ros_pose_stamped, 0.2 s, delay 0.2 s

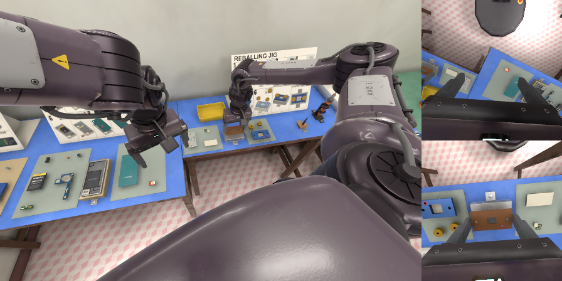R 468 -383 59, 0 0 -100, 35 93 0, 83. L 372 -53 278, 0 0 -100, 0 100 0, 110. Camera 117 -40 662, 48 -29 -82, -52 -85 0
right_pose: {position: {x: 0.4677, y: -0.3833, z: 0.0594}, orientation: {x: -0.180, y: -0.984, z: -0.001, w: 0.001}}
right_gripper: {position: 0.0835}
left_pose: {position: {x: 0.3721, y: -0.0531, z: 0.2782}, orientation: {x: 0.000, y: -1.000, z: -0.001, w: 0.001}}
left_gripper: {position: 0.1100}

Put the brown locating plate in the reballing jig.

right_pose: {position: {x: 0.4679, y: -0.3832, z: 0.0488}, orientation: {x: -0.180, y: -0.984, z: 0.000, w: 0.001}}
right_gripper: {position: 0.0800}
left_pose: {position: {x: 0.3720, y: -0.0530, z: 0.2782}, orientation: {x: 0.000, y: -1.000, z: 0.000, w: 0.001}}
